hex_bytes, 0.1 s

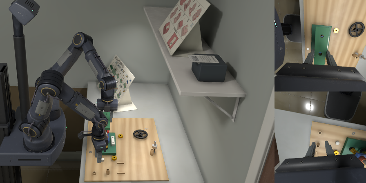R -112 1079 1317, 0 100 0, -34 0 94, 32. L -93 1009 1559, 0 100 0, 100 0 9, 39. Base. Camera 1190, 4 47 88, 100 -8 0

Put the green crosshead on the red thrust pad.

800800800800800800B5D7FE80A832800800800FFF800800800
